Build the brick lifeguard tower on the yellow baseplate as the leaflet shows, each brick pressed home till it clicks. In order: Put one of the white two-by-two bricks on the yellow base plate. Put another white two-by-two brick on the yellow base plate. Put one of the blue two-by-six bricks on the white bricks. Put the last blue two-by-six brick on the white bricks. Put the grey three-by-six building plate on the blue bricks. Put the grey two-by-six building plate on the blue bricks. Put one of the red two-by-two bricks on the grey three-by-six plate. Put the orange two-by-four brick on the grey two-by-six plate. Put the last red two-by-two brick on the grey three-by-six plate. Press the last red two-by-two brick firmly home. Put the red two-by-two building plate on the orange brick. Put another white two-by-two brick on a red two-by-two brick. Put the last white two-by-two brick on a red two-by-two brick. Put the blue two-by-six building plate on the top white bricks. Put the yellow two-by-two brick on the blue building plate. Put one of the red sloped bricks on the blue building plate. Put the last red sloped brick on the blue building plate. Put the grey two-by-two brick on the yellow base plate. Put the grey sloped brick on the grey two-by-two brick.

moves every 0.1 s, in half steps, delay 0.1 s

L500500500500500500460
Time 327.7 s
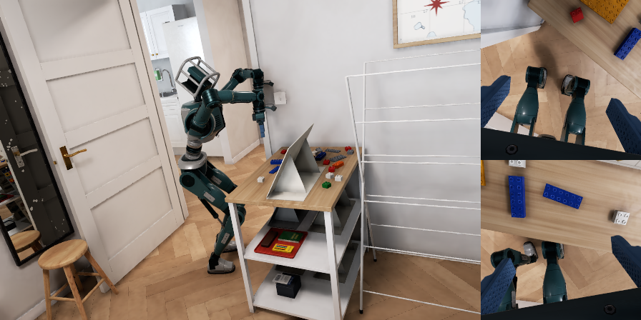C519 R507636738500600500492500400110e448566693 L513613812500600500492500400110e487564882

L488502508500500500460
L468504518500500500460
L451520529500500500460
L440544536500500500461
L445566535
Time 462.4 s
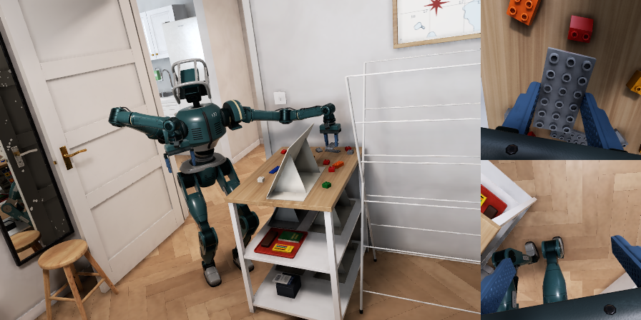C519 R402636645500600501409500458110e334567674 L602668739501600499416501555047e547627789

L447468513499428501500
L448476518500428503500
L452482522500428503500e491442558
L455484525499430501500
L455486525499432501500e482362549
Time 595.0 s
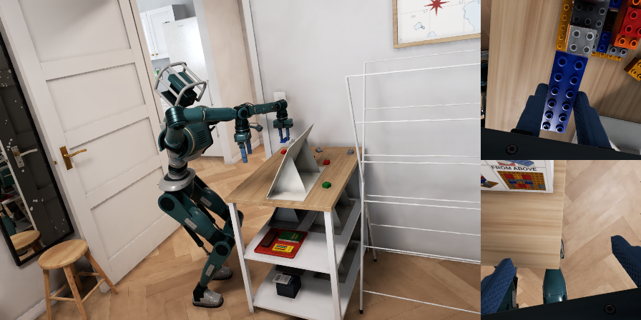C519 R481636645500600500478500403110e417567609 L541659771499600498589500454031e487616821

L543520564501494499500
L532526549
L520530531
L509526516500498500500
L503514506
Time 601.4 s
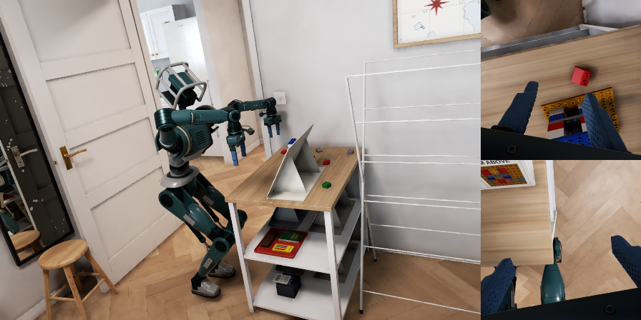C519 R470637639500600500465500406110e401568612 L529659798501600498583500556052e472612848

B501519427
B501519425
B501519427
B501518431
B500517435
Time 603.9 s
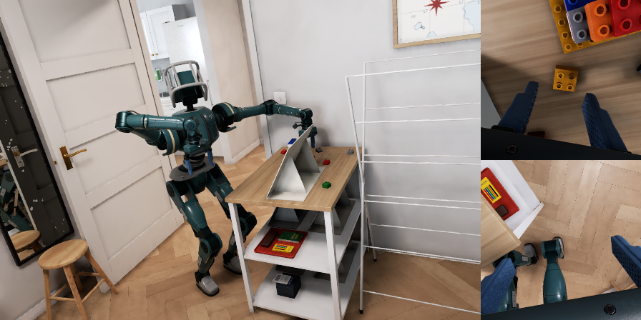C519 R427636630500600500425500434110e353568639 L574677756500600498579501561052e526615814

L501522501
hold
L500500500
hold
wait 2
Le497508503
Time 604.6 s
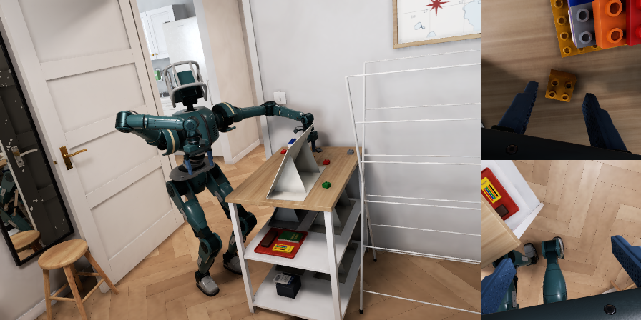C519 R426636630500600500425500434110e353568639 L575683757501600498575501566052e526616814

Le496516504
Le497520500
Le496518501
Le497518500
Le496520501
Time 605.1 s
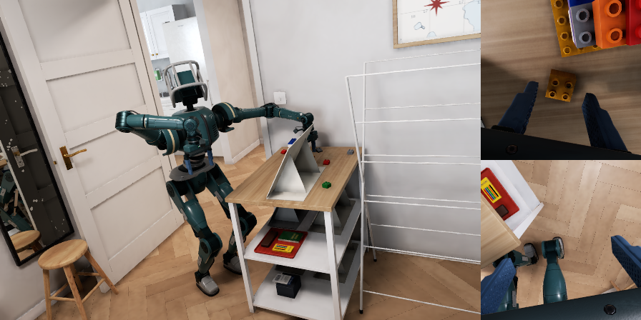C519 R427636630500600500425500434110e353568639 L575683757501600498575501566052e525620814

Le496522498
Le496522498
Le496528496
hold
hold
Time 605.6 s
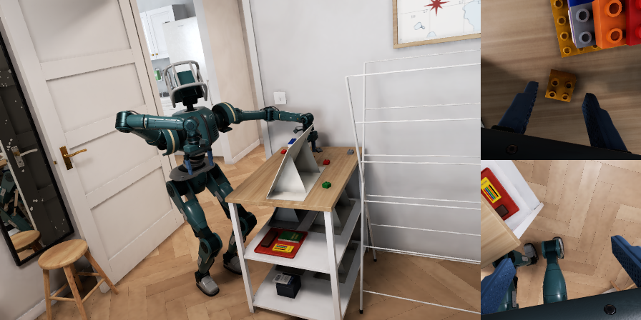C519 R426637630500600500425500434110e353568639 L575683757501600498575501566052e524626813

hold
L500512500
L500526500
L499530499
L500524500500498500500
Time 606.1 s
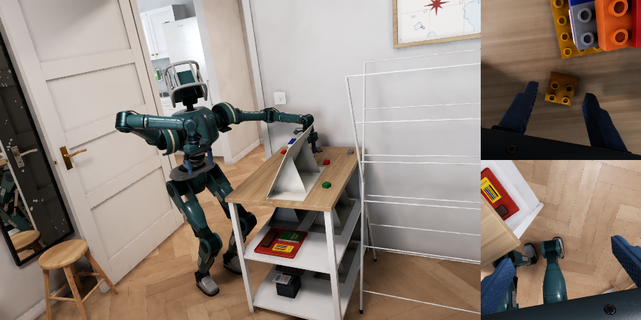C519 R426636630500600500425500434110e353568639 L575685757501600498575501566052e524628813

L500518500
L500510500
hold
hold
L500500497499500499460
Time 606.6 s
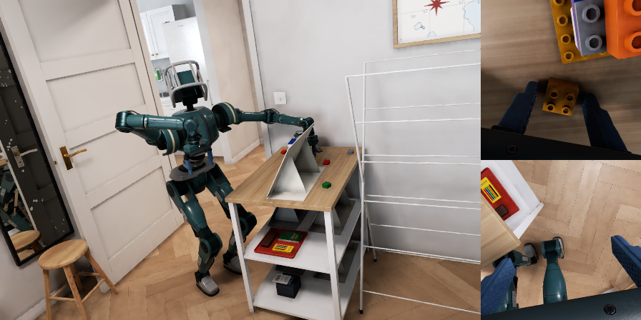C519 R426636630500600500425500434110e353568639 L575690757501600498575501566052e524629813

L501500499499500499460
L500500500500500500460
L500500500500500500463
hold
hold
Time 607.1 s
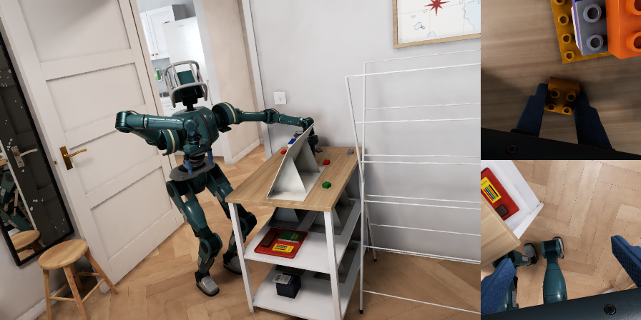C519 R426636630500600500425500434110e353568639 L575690756501600498575501566030e524629813

L499496501
L499474501500498500500
L500446503500496500500
L495422510501490501500
L487414518501484501500
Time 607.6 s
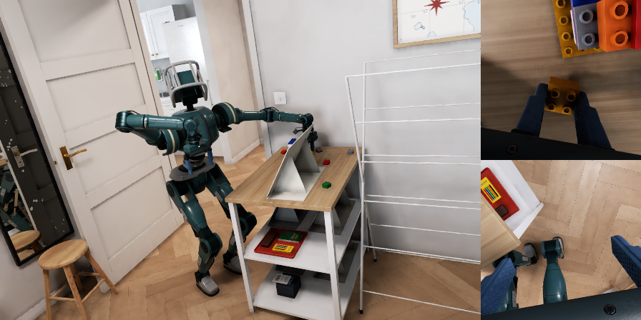C519 R426636630500600500425500434110e353568639 L575681757501600498573500568030e524627814

L478412529500480500500
L469418540500478500500
L461428552500476500500
L452444563500474503500
L445464570500476503500
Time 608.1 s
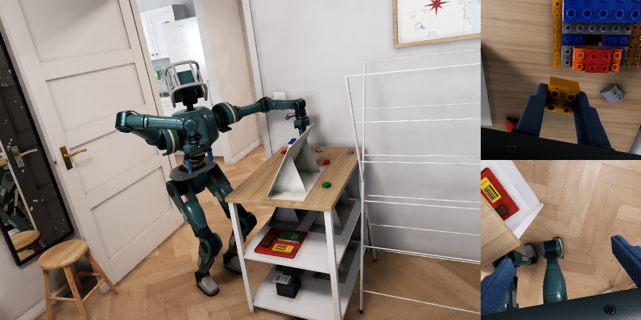C519 R427637630500600501425500434110e353568639 L567660768502600498558500582030e519612825

L443484574500478500500
L451504567500482500500
L458522555499486501500
L473534536500490503500
L485534519501494501500
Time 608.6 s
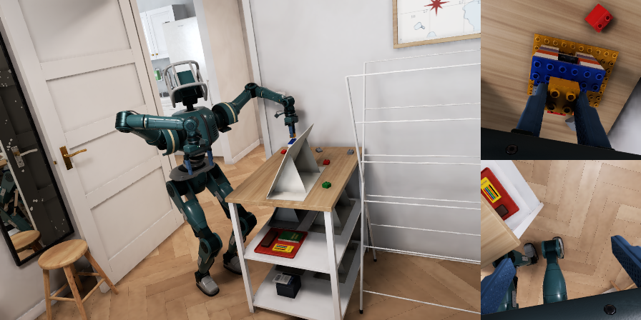C519 R426636630500600501425500434110e353568639 L554660785502600498543501591030e503586837

L494522508
hold
hold
hold
L501500499499500499500
L503500497
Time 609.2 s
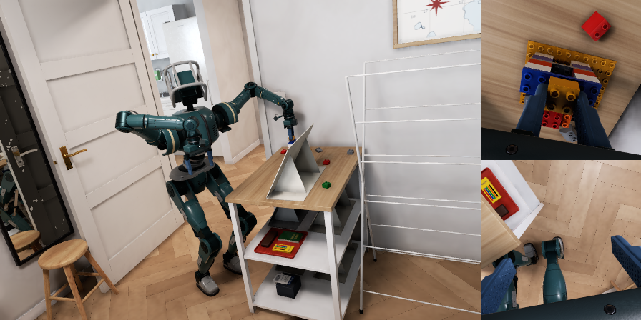C519 R426636630500600500425500434110e353568639 L553664786501600499541500591030e501584837

L501502499499500499500
L501504499
L500506500
L500506500
L500506500
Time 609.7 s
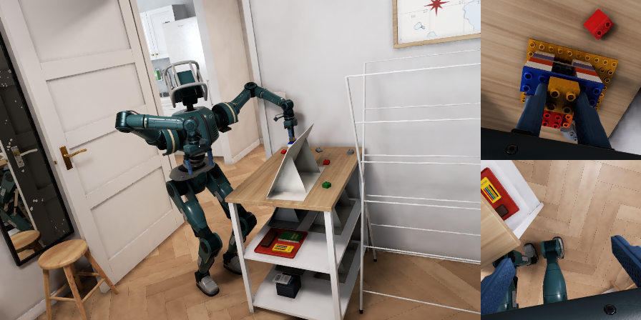C519 R426636630500600500425500434110e353568639 L553665786502600498541501591030e502585837

L500508500
L500514500
L500520500
L500526500
L500530500
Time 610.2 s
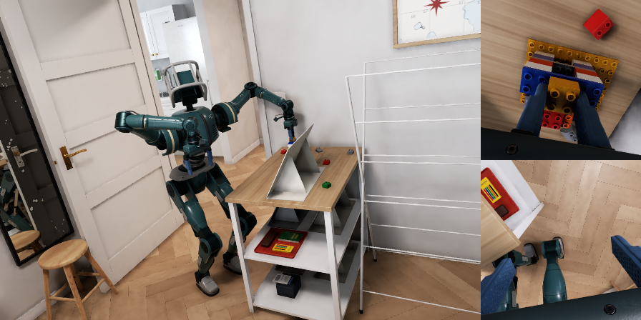C519 R426636630500600501425500434110e353568639 L553665786502600498541501591030e502585837

hold
hold
L499520501
L499512501
L499510501
hold
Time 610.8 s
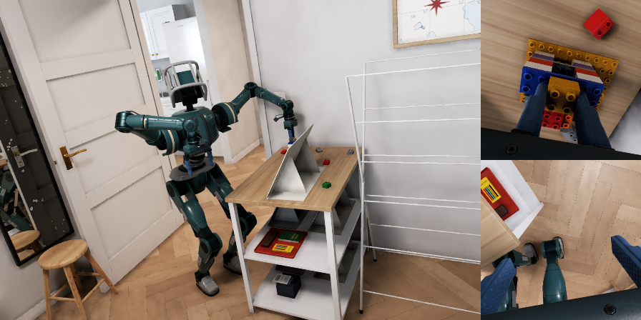C519 R426637630500600501425500434110e353568639 L553665786503600498541501591030e502585837

hold
L500504500
L500498500
hold
L499498501
hold
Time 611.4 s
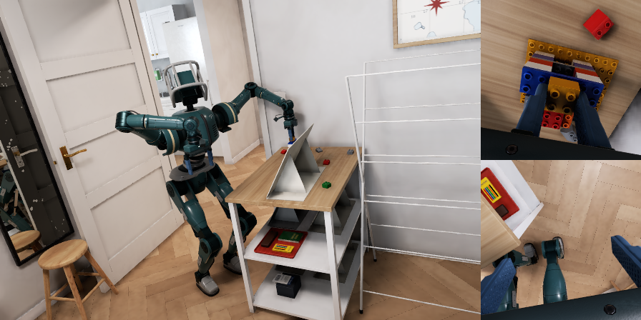C519 R426636630500600500425500434110e353568639 L553665786502600498541501591030e502585837

L499502501
hold
L497502500
L499502499
L500502497
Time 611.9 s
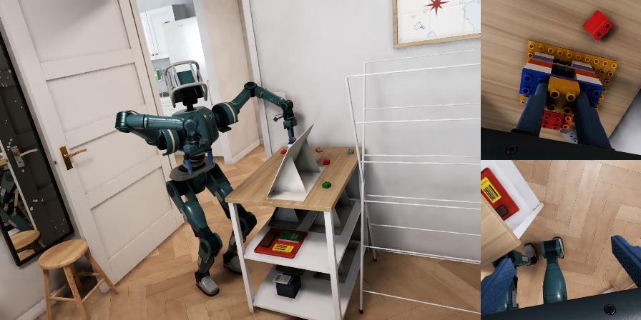C519 R426636630500600500425500434110e353568639 L552665786502600498541501591030e501584837

L503502497
L504502499
L503502503
L501502504
L500504503
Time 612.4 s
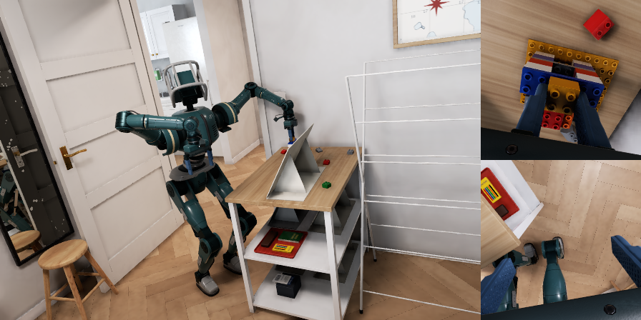C519 R426636630500600500425500434110e353568639 L553665786502600498541501591030e502585837

L497506500
L499512499
L499518499
L499522499
L499522499
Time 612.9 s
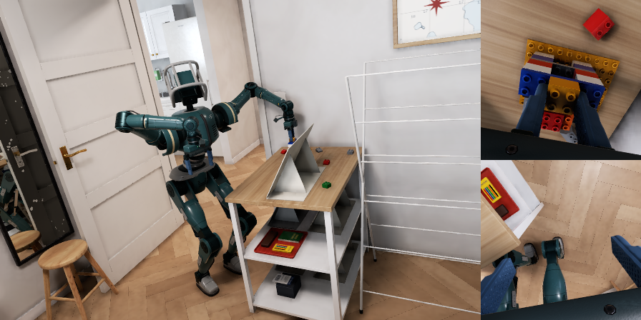C519 R426636630500600500425500434110e353568639 L553666786503600498541500591030e502585837

hold
hold
L497512500
L497504500
L497502500
hold
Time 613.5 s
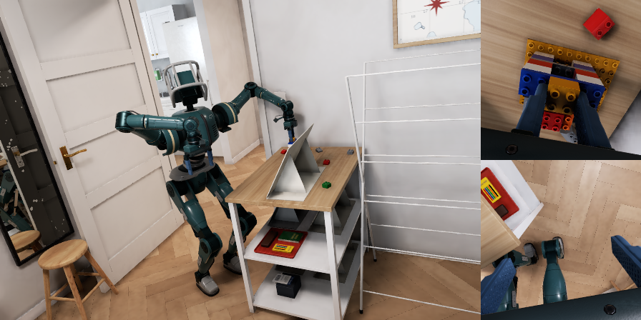C519 R426637630500600501425500434110e353568639 L553666786503600498541501591030e502584837

hold
hold
L499502499499500501510
L499502499499500501509
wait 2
L501484501
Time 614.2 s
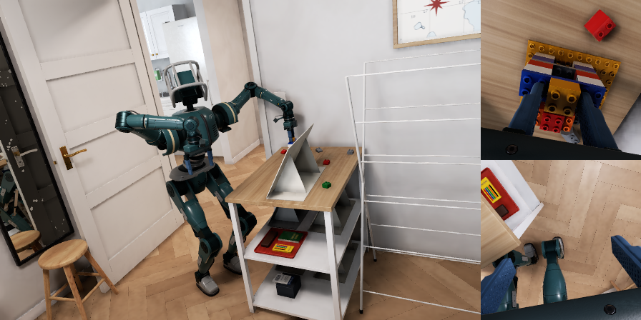C519 R426636630500600500425500434110e353568639 L553666786503600497541501591039e502584837

L501460501501498499500
L491444508505488493513
L472442520508472488500e451460512
L458460534511458482500
L447494543511448476500
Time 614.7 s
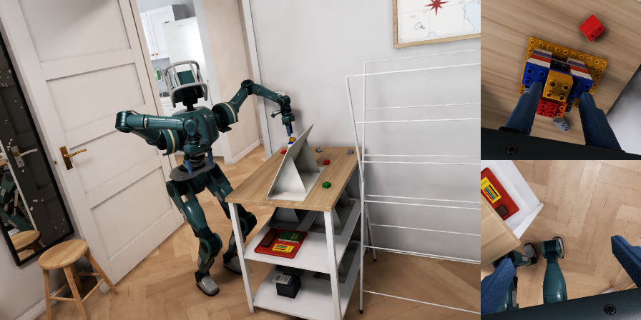C519 R427637630500600500425500434110e353568639 L550656788508600501531497595048e495579839

L450526543511444471500
L460544537508444468500
L471556527504444466500e503494494
L479564522503446465500e528522501
L485570516500450465500
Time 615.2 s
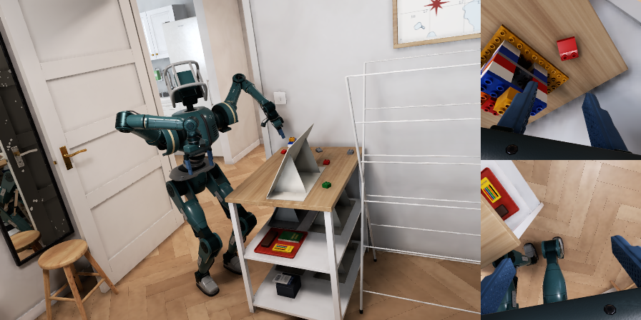C519 R426636630500600501425500434110e353568639 L539662799530594519478488597052e485569838

L492570512497456467500
L497562508497466473500
L500550503498478480500
L501532501499488487500
hold
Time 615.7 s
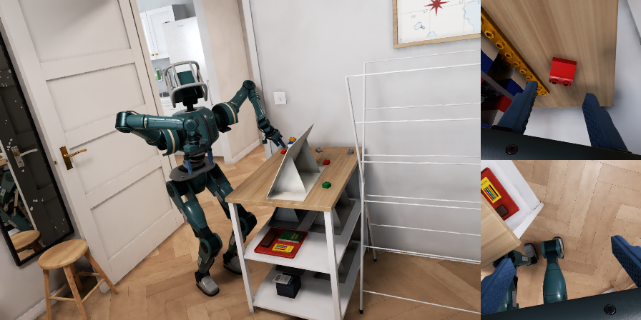C519 R427636630500600500425500434110e353568640 L536680802544584531443500582052e498582838

L500502500
hold
hold
L515508511
L528518518501498501500
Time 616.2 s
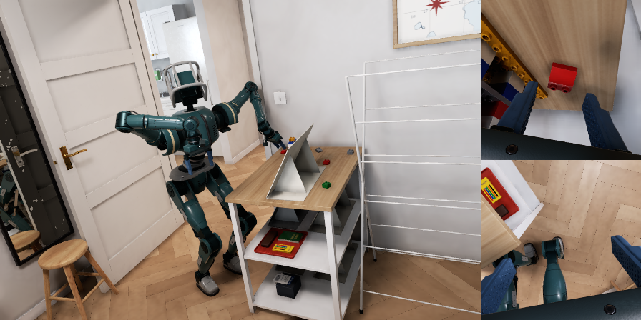C519 R426636630500600500425500434110e353568640 L537682802546583531442501581052e500584838

L519528512
L507532505
L500524500
L500512500500500500460
L499504501500500500460
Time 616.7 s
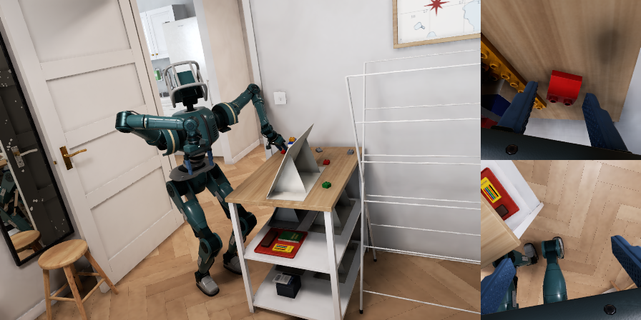C519 R427636630500600500425500434110e353568640 L540688804545583532441501581052e503588837

L499502501500500500460
L500500500500500500460
L500500500500500500467
hold
L499496499499502501500
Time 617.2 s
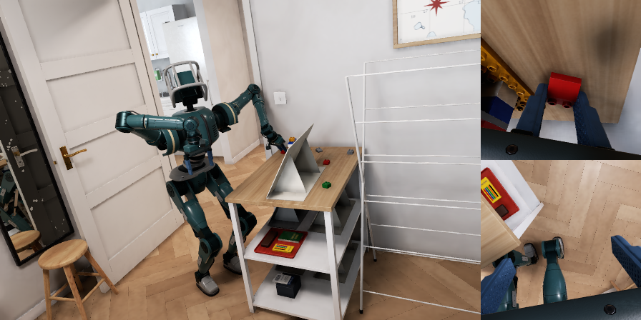C519 R426636630500600500425500434110e353568640 L540689805545583532441501581030e503588837

L496484496491506505500
L490470493484508512500
L481458485475510520500
L477448475468510527500
L482438465473500530500
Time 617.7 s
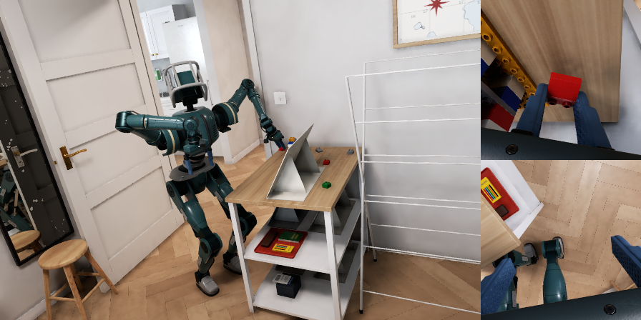C519 R427636630500600500425500434110e353568640 L537681802536592517446506584030e495579839

L488432457486488532500
L492438453502474528500
L496444452517462522500
L502452455528458512500e575522466
L506458459534458504500
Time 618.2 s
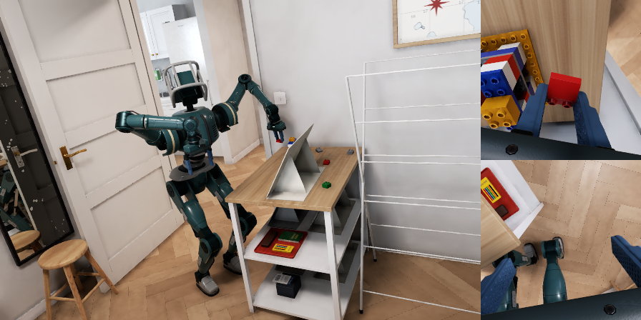C519 R426636630500600500425500434110e353568640 L535664790511597520429493570030e494570834

L514470462534460496500
L523480466532462487500
L535494473525470477500
L552510482518482470500
L556520490508494471500
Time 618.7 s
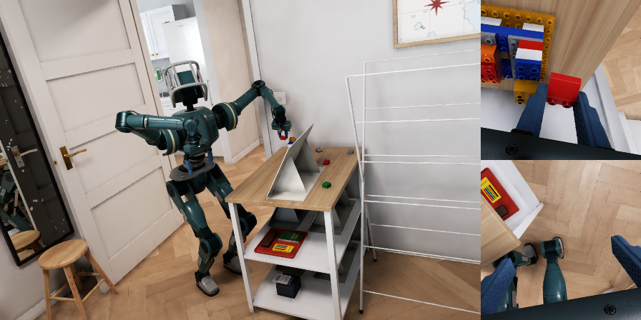C519 R427637630500600500425500434110e353568640 L541658781509587548410487541030e515582823

L547522495501502475500
L531514498498504483500
hold
hold
L500500500
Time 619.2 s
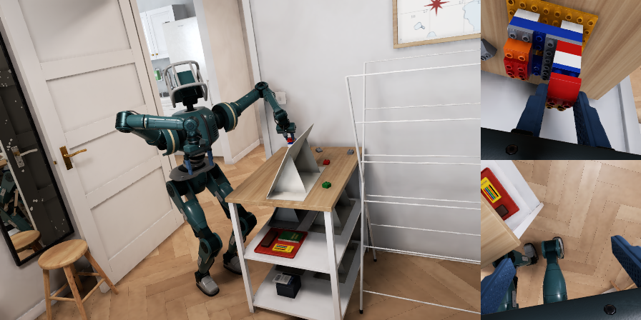C519 R426636630500600500425500434110e353568640 L549662780523584549409501541030e519585819

L500500500501500499500
L503502503
L503504506
L503504506
L503504503
L501506501
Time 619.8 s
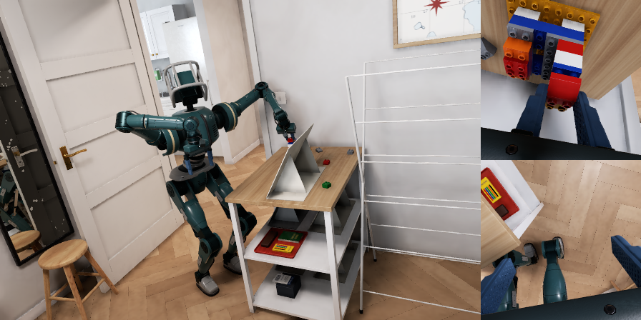C519 R426636630500600500425500434110e353568639 L550663781523584550409501541030e519585819

L500506500
L499504499
hold
hold
L501502499
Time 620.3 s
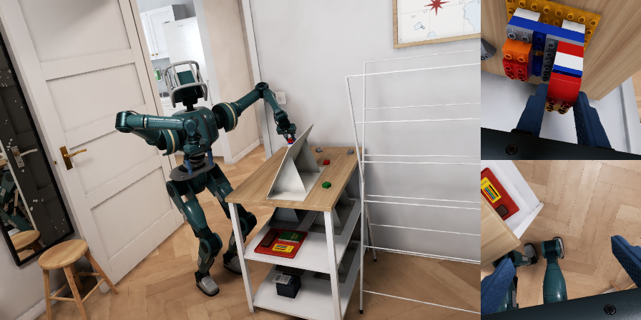C519 R426636630500600500425500434110e353568640 L550664781523583550409501541030e519585819

L501502501
hold
L500504503
L499504501
hold
L500506500
L500512500
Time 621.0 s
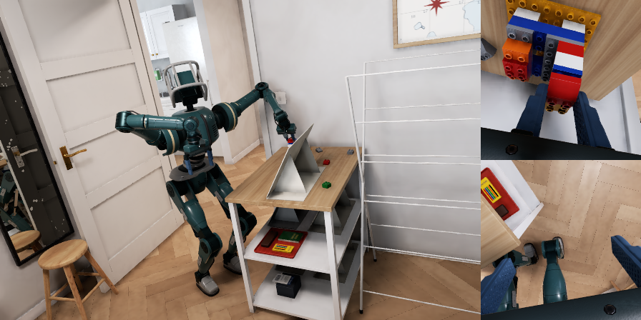C519 R426636630500600500425500434110e353568640 L550664781523584550409501541030e519586819

L500518503
L501524504499500501500
L501528504497500503500
L501528504
L501528504
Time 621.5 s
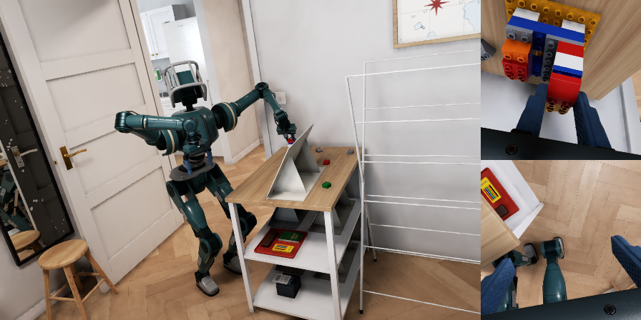C519 R426637630500600501425500434110e353568639 L550665781523584550409501541030e519586818

L501514504
L500506503499500501500
L500502500
hold
hold
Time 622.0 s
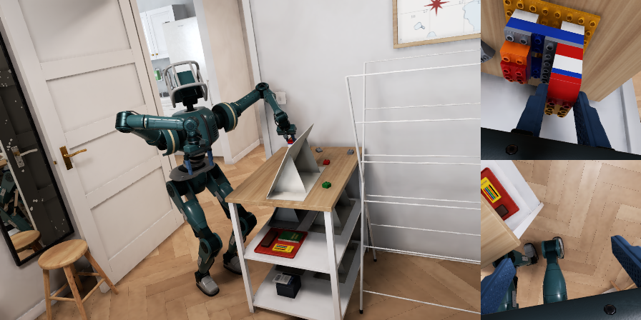C519 R426637630500600501425500434110e353568639 L550665781523583550409501541030e519586818

L500502500500500500510
L500502500500500500509
hold
hold
hold
L500486500
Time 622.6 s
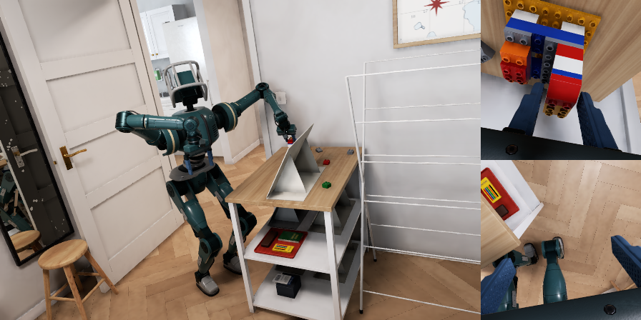C519 R426636630500600500425500434110e353568640 L550665781523583550409501541039e519586818

L500464500497500500513
L505450487487500498500
L510446469473500495500
L516452455461502493500
L523460449451506494500e464498541
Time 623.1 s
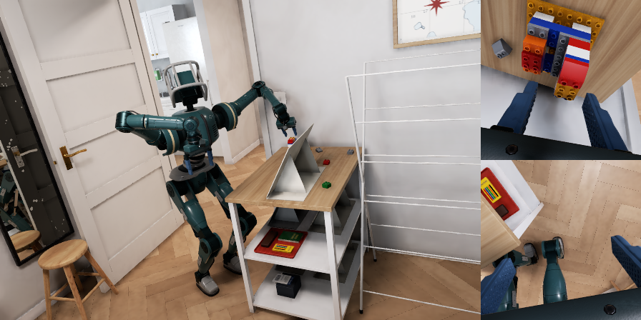C519 R426636630500600501425500434110e353568640 L551654776526589537409509541052e515583823

L535480446449512495500e470504536
L545504448452520498500
L550524454456524502500
L551536461466526507500
L550540465477524510500
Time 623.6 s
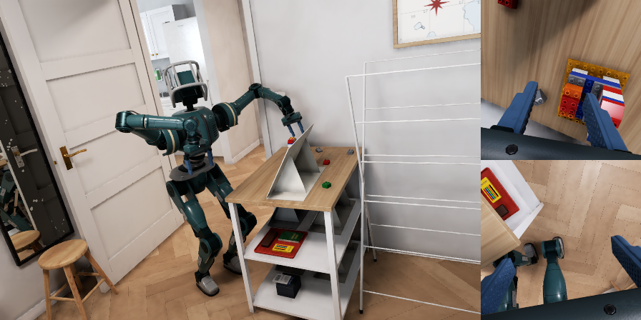C519 R426636630500600501425500434110e353568639 L562653763528596491416528546052e509587831

L548540464482522513500
L545536461487518515500
L544536459491514517500
L541538459495508518500
L539538456498504518500
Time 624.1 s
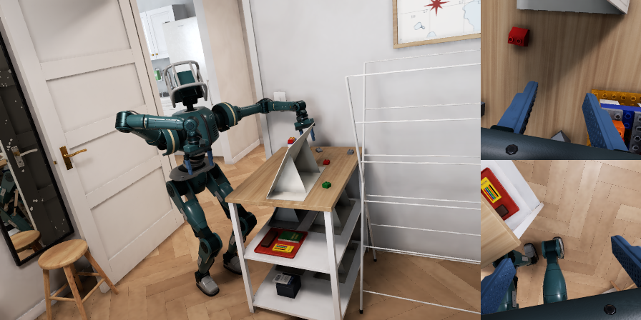C519 R426636630500600500425500434110e353568640 L575663752510596474421523557052e519613825

L536536453499502517500
L536536453498500515500
L536536453499498514500
L536536453502498514500
L533536453502496514500
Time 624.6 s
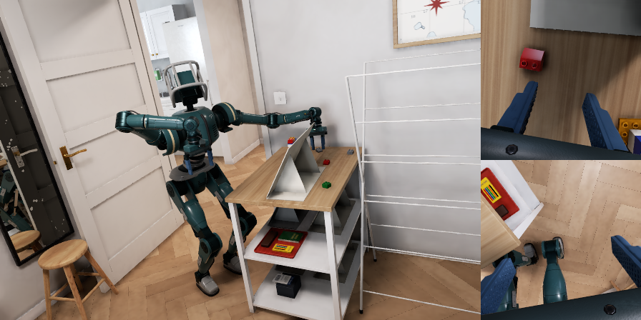C519 R427636630500600500425500434110e353568639 L584673739493596473419511558052e528634800

L533534456502496511500
L530528464502496509500
L524522473503496506500
L516514482503496503500
hold
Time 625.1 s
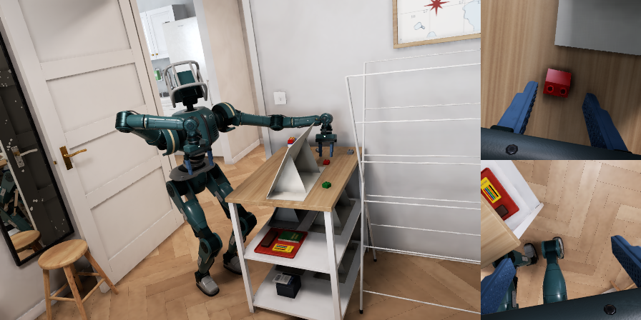C519 R426636630500600500425500434110e353568640 L591681728484595474417501556052e532632775

hold
hold
L500504500
L496514493
L492522488
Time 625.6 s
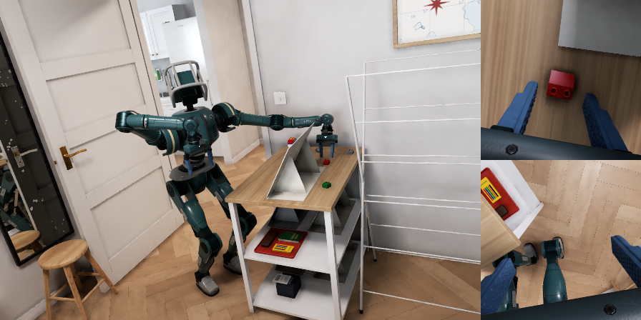C519 R426636630500600500425500434110e353568639 L592682728484595474417501555052e532631773

L493528490
L497528497
L500520500
L500510500500498500460
L500504500500500500460
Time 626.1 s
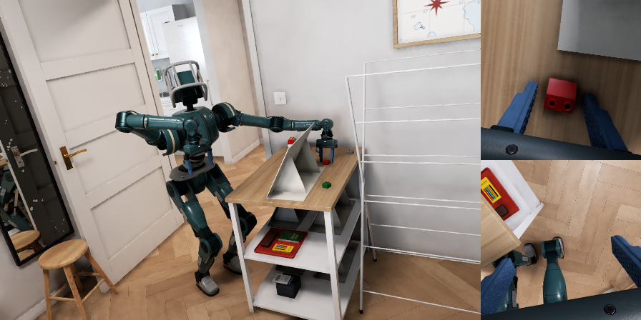C519 R427636630500600500425500434110e353568639 L591689726484595474417501555052e531633771

L500500500499500499460
L501500499499500499460
L501500501500500500467
hold
L501496501
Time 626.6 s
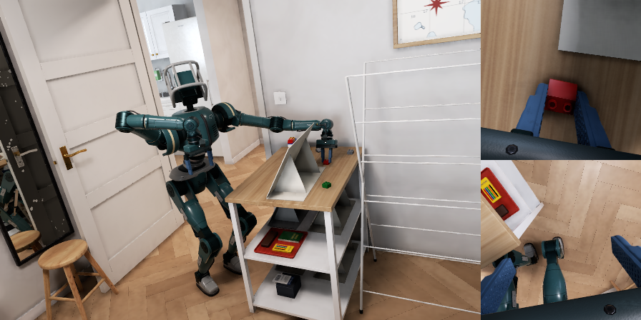C519 R426636630500600500425500434110e353568639 L591689726484595474417502555030e531634772

L502474509500508497500
L506450521502520493500
L515440546502538487500
L524444570501554483500
L526458579502564482500
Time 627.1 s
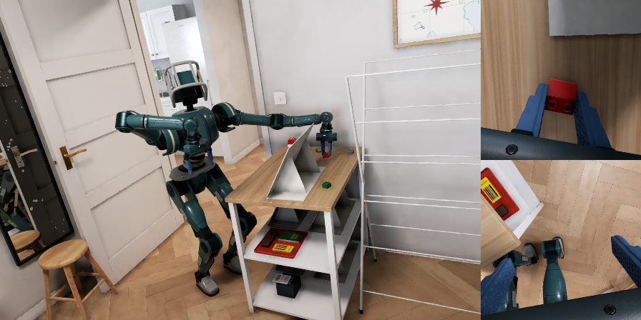C519 R426637630500600501425500434110e353568639 L593678734487597478430507571030e532630776

L525466577504568480500
L520474574505568482500
L517476571506568483500
L511480571509568486500
L507482567508568488500
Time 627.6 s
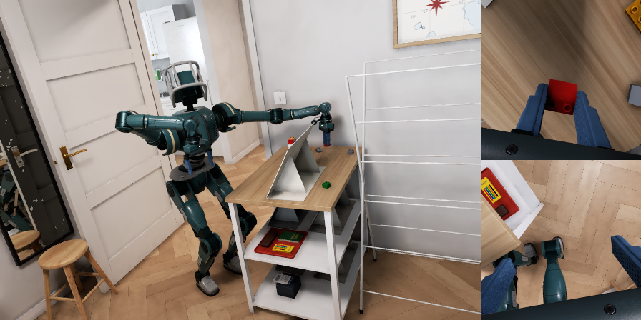C519 R426636630500600500425500434110e353568639 L599670754493599489488511599030e533624786

L501482567507570490500
L496482566509570492500
L486484565510570493500
L476486560512568495500
L468486554513568496500
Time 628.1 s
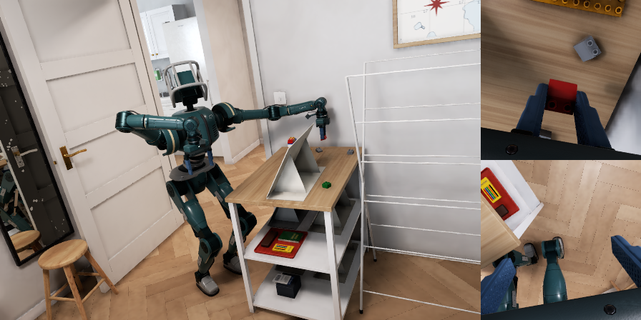C519 R427636630500600501425500434110e353568639 L598665773499600501553500585030e531622800

L460486551511568498500
L451488545511568500500
L445490540514568503500
L439492534515568505500
L434492531515568505500
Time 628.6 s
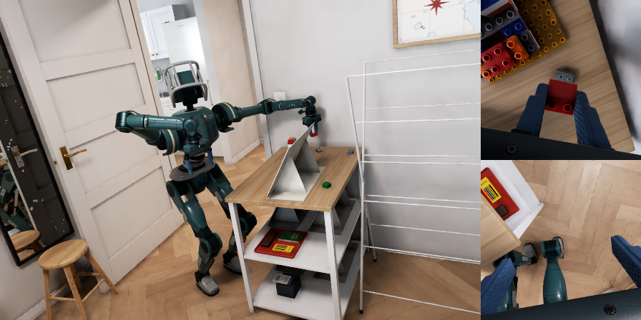C519 R426636630500600501425500434110e353568639 L585662785505599513593491535030e522615820

L427494530517568506500
L421496526518566508500
L418498521517558509500
L421502518514548509500
L437508514510534507500
